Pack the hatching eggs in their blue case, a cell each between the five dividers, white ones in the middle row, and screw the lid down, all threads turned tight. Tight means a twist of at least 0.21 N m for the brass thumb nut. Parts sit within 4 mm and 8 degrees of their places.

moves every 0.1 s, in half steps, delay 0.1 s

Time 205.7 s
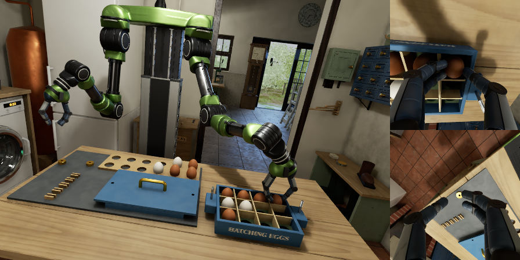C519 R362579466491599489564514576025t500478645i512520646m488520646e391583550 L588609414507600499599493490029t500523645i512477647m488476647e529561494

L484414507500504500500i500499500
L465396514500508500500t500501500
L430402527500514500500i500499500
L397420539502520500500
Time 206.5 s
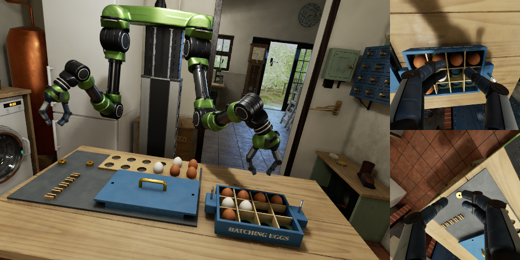C519 R362579466491599490564514576025t500478645i512520646m488520646e391583550 L565586422508600498596492473034t500526645i512475647m488475647e517570504

L335498562502532502500
L335500562502532500500
L335502562502532500500
L335502562502532502500
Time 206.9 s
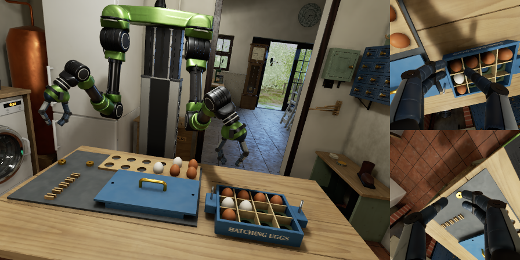C519 R362579466491599490564514576025t500478645i512520646m488520646e391583550 L538586432507600497590492456034t500526645i512475647m488475647e506577516

L335502562502534502500
L335500562502534502500
L338502560502532502500
L342504559500532502500
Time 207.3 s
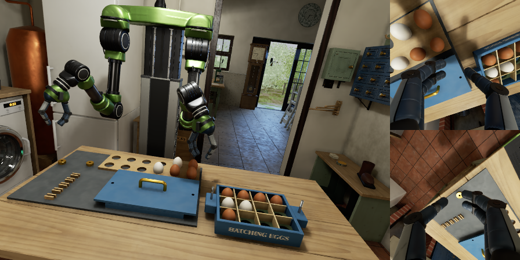C519 R362579466491599490564514576025t500478645i512520646m488520646e391583550 L511586442507600496580492440034t500526645i512475647m488475647e499581527

L351512557500530502500
L361520553502528500500
L379534546502524502500
L401548538502520502500
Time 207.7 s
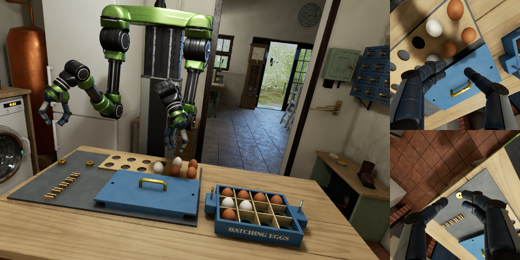C519 R362579466491599490564514576025t500478645i512520646m488520646e391583550 L486588451506600495569492428034t500526645i512475647m488475647e496582534

L433560528
L462562515500508502500
L484544507
hold
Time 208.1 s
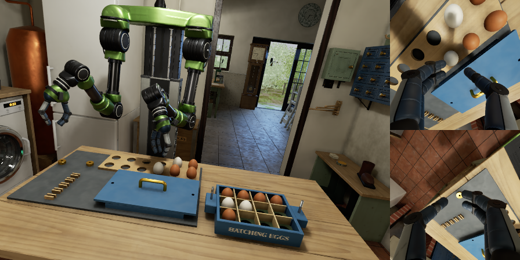C519 R362579466491599490564514576025t500478645i512520646m488520646e391583550 L475597455505600495563493423034t500526645i512475647m488475647e497583540

L500508502
L500502502500500500500
hold
hold
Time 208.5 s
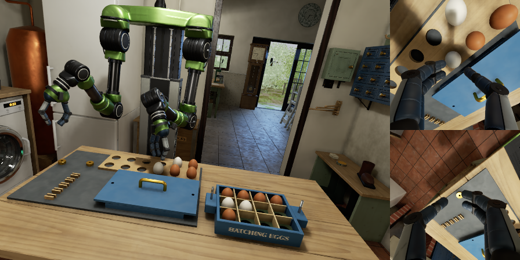C519 R362579466491599489564514576025t500478645i512520646m488520646e391583550 L475599455505600495563493423034t500526645i512475647m488475647e498583540

hold
hold
L504500501
hold
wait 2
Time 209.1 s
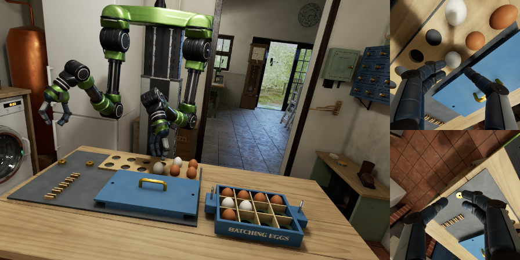C519 R362579466491599489564514576025t500478645i512520646m488520646e391583550 L475599455505600495563493423034t500526645i512475647m488475647e498583540

hold
L500514502t500504500i500496500m500496500
L500530500
L500540500
L502542500
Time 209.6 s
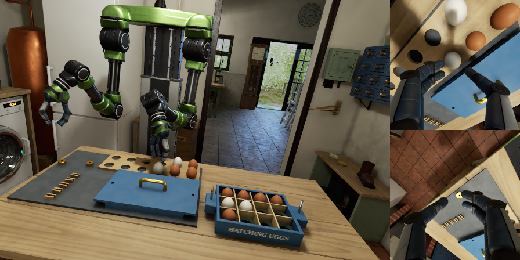C519 R362579466491599489564514576025t500478645i512520646m488520646e391583550 L475601455505600495563493423039t500529645i512472647m488473647e498583541

L502538502
L502532502500500502500
L500520502
hold
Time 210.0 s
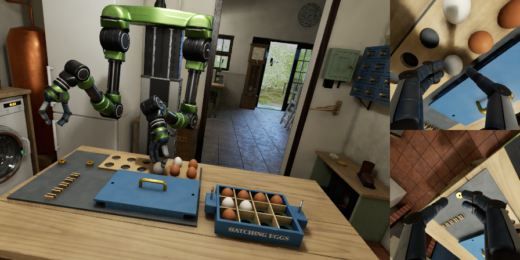C519 R362579466491599489564514576025t500478645i512520646m488520646e391583550 L475608454504600495563493423041t500530645i512471647m488471647e499583543

hold
hold
hold
L502500502t500495500i500506500m500505500
L502502502
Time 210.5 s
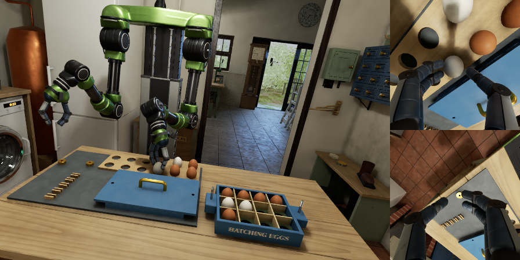C519 R362579466491599489564514576025t500478645i512520646m488520646e391583550 L475609454504600495563493423040t500529645i512472647m488472647e499583544

Lt500495500m500505500
Lt500495500i500506500m500505500
Lt500495500i500506500m500505500
Lt500495500i500506500m500505500
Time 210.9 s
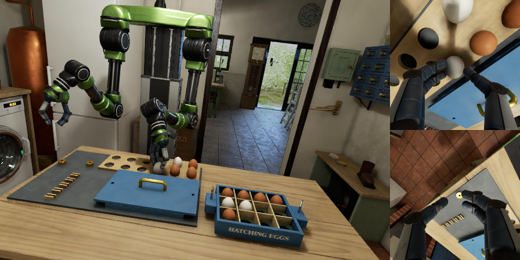C519 R362579466491599489564514576025t500478645i512520646m488520646e391583550 L475610455504600495563493423027t500523646i512479647m488478647e500583544

Lt500498499i500502499m500502499
Lt500495498i500504498m500504498
Lt500492497i500506498m500506498
L500496500t500491497i500507498
L500476502m500507498
L502450500
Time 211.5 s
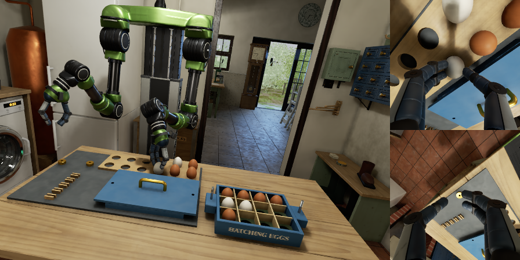C519 R362579466491599490564514576025t500478645i512520646m488520646e391583550 L475609454504600495563493423026t500522645i512479647m488478647e499583543

L516420493500496500500
L536402483500492500500
L568408464500484500500
L598426448500478500500
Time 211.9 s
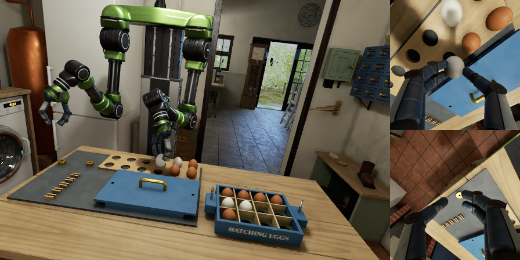C519 R362579466491599489564514576025t500478645i512520646m488520646e391583550 L480595452504600495566493425026t500522645i512479647m488478647e497582537

L620452436500472498500
L634470428500470498500
L643484424500468498500
L647492423500466498500
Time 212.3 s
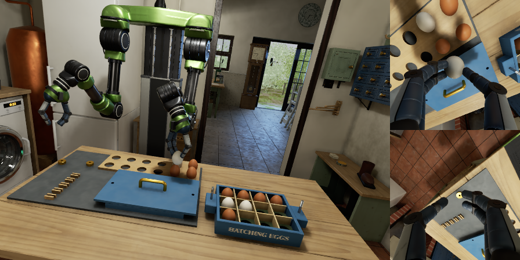C519 R362579466491599489564514576025t500478645i512520646m488520646e391583550 L501589440505600496577494437026t500522645i512479647m488478647e498580525

L648496421498466500500
L648498421498466500500
L648500421498464498500
L648500421498464498500
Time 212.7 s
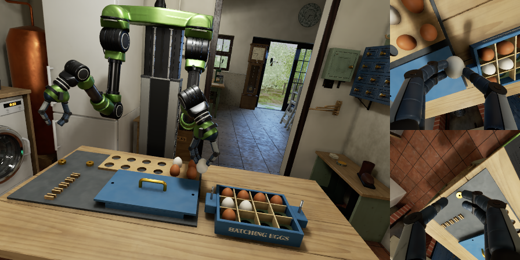C519 R362579466491599489564514576025t500478645i512520646m488520646e391583550 L525589427505600497588494453026t500522645i512479647m488478647e504576512

L648500421498464498500
L648498421498466498500
L648498421498466498500
L645500422498466498500
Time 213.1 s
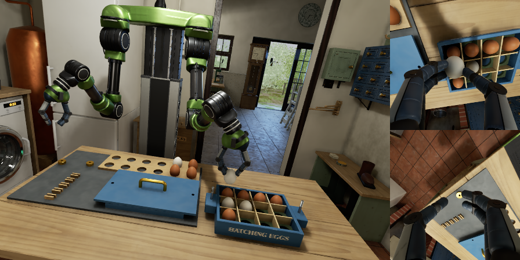C519 R362579466491599489564514576025t500478645i512520646m488520646e391583550 L549589413506600499596494471026t500522645i512479647m488478647e513567497

L634508428498468500500
L616520437498472500500
L582536457498482498500
L546546474498490498500
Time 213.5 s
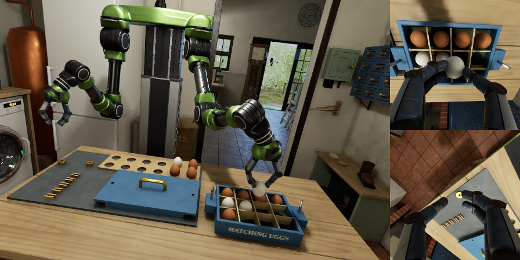C519 R362579466491599489564514576025t500478645i512520646m488520646e391583550 L570592402506600500599494487026t500522645i512479647m488478647e523555485

L518538489
hold
hold
hold
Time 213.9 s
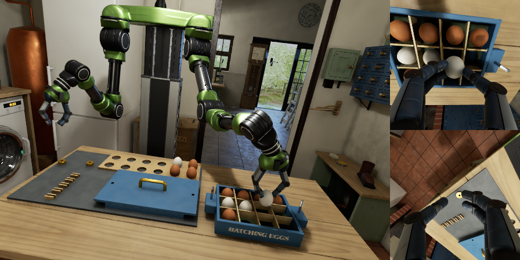C519 R362579466491599489564514576025t500478645i512520646m488520646e391583550 L572597401507600500599493489026t500522645i512479647m488478647e524554484

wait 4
L497498504
L497496504
hold
L498496502
hold
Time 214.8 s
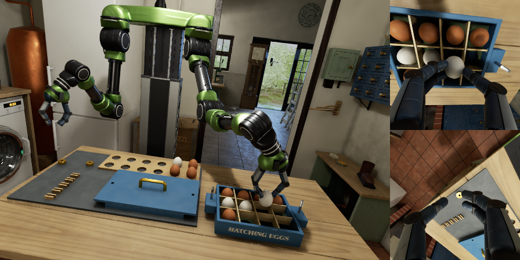C519 R362579466491599490564514576025t500478645i512520646m488520646e391583550 L572597401507600499599493489026t500522645i512479647m488478647e524554484

hold
L497516504
L497534504
L497548504500498500500
L500548502
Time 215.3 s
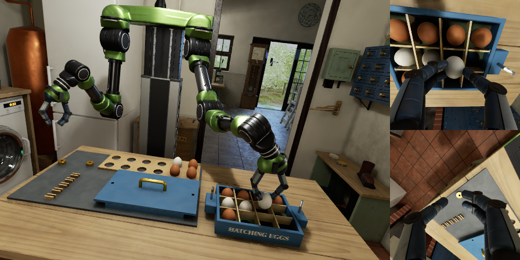C519 R362579466491599489564514576025t500478645i512520646m488520646e391583550 L572601401507600500599493489026t500522645i512479647m488478647e524554485

L500544502
L499536504
L499524504
hold
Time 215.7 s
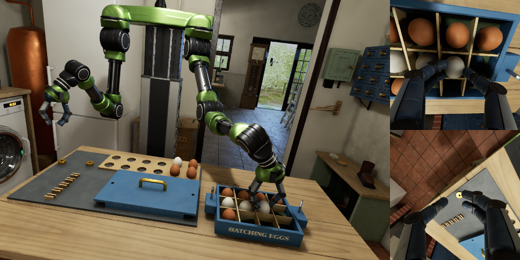C519 R362579466491599490564514576025t500478645i512520646m488520646e391583550 L572608401507600500599493490026t500522645i512479647m488478647e524555485

hold
hold
Lt500493498i500508497
hold
Lt500496499i500504499m500504499
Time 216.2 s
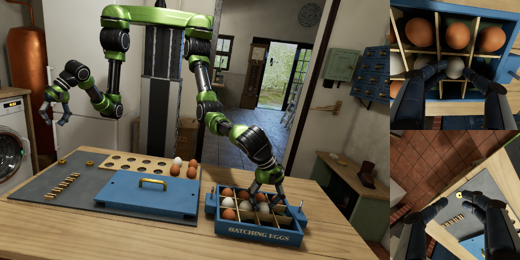C519 R362579466491599490564514576025t500478645i512520646m488520646e391583550 L572609401507600499599493490026t500522645i512479647m488478646e524555485

L498500502t500499500i500500501m500499500
Lt500501500i500498500m500498500
Lt500503500i500497500m500497500
L500486502
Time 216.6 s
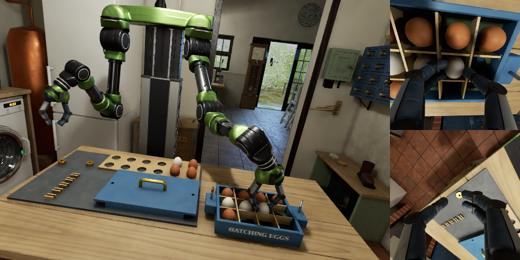C519 R362579466491599489564514576025t500478645i512520646m488520646e391583550 L572609401507600499599493490029t500523645i512478647m488477646e523555485

L500464502
L492434509500502500500
L482408519500506500500i500498500
L458404539500512500500
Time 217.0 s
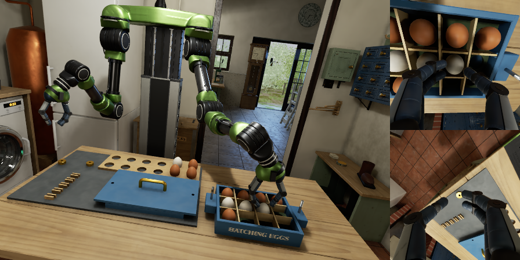C519 R362579466491599490564514576025t500478645i512520646m488520646e391583550 L572603401507600499599493489033t500525645i512476647m488475647e523556486

L433418562500520500500t500501500
L408442584500526500500
L393466601500530500500
L381482609500534500500
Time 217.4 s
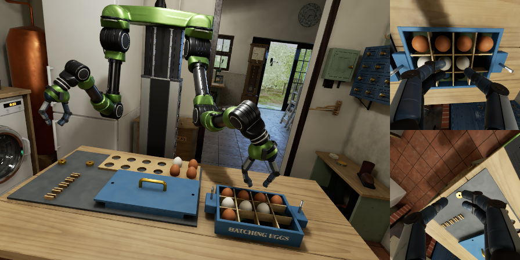C519 R362579466491599490564514576025t500478645i512520646m488520646e391583550 L563591409507600498598493480034t500526645i512474647m488475647e519563493

L378492613502536500500
L376498615502536500500
L376500615502536500500
L376502615502536500500
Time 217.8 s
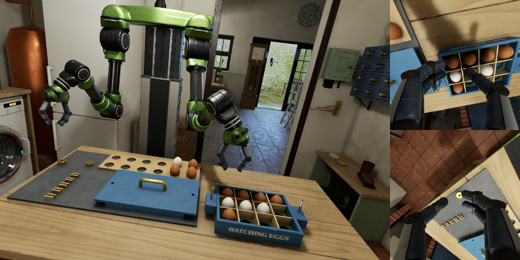C519 R362579466491599490564514576025t500478645i512520646m488520646e391583550 L541588429507600496591492460034t500526645i512474647m488475647e507577515

L378500615502536502500
L378500615502536502500
L378500615502536502500
L380504613502534500500
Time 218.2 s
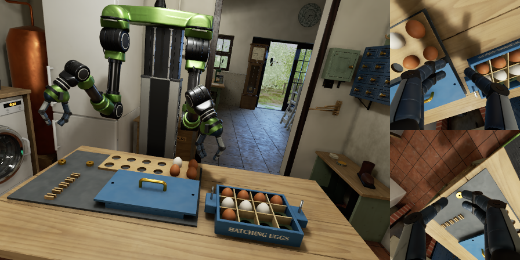C519 R362579466491599490564514576025t500478645i512520646m488520646e391583550 L520588447506600495581492442034t500526645i512474647m488475647e502582535

L385508608502534500500
L396516598502530500500
L408530586502528502500
L430544566502520502500
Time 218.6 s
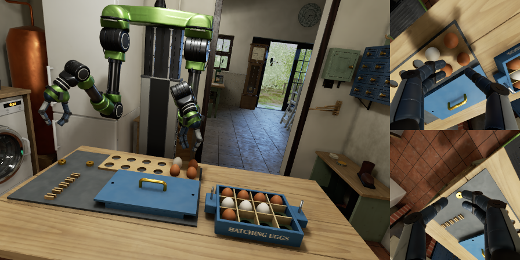C519 R362579467491599490564514576025t500478645i512520646m488520646e391583550 L502590465506600494569492428034t500526645i512474647m488475647e503583553

L457556543502514502500
L480550521
L492534509
hold
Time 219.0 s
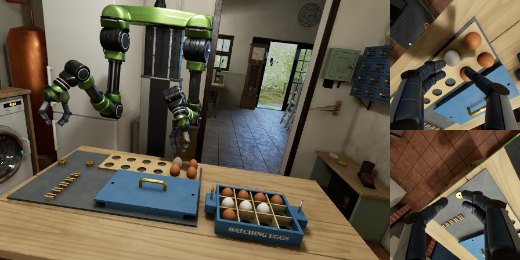C519 R362579466491599489564514576025t500478645i512520646m488520646e391583550 L495598471505600495563493423034t500526645i512474647m488475647e506582561

hold
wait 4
L502500500
hold
hold
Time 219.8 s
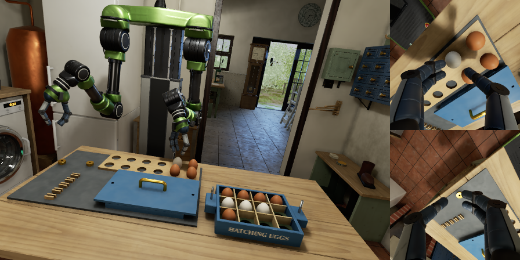C519 R362579466491599490564514576025t500478645i512520646m488520646e391583550 L495599471504600495563493422034t500526645i512474647m488475647e507582561

hold
L500514502t500504500i500497499m500496500
L500528500
L500540500i500497500
L500542500
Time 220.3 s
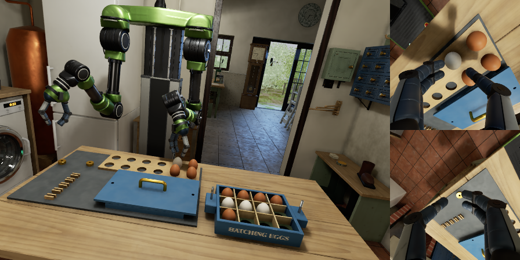C519 R362579466491599490564514576025t500478645i512520646m488520646e391583550 L494602471504600495563493422040t500530645i512472646m488472647e507582562

L500538502
L500532502
L500522502
hold
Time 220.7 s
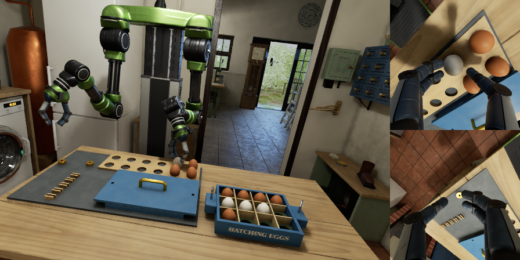C519 R362579466491599489564514576025t500478645i512520646m488520646e391583550 L494609471504600495563493422042t500530645i512471647m488471647e508582565

hold
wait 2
Lt500496500i500505500m500505500
L502500502
Lt500496500i500505500m500505500
